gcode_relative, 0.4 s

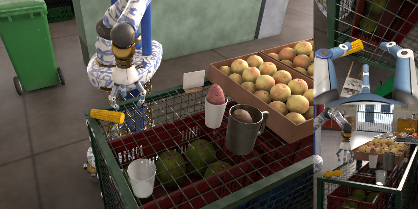R 460 243 110, -1 -4 -100, 84 55 -3, 76, tips 0 -46 146, 40 23 147, -40 23 146. Camera 1204 577 673, -78 -23 -58, -28 96 -1

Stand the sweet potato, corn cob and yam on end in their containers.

G91 G1 X-0.6 Y-24.6 Z-25.1 A-1.8 B-0.6 C-3.3 S76.1
